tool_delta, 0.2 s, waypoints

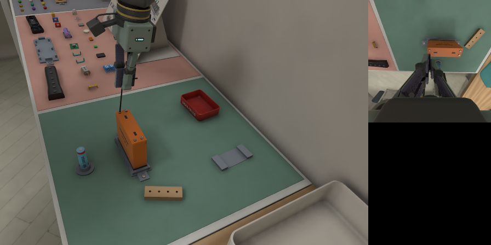R -100 362 533, -13 99 -6, 48 2 -88, 2. Base. Camera 551, 6 66 75, 100 -9 0

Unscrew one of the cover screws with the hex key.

R495500500499507500498 B500500500
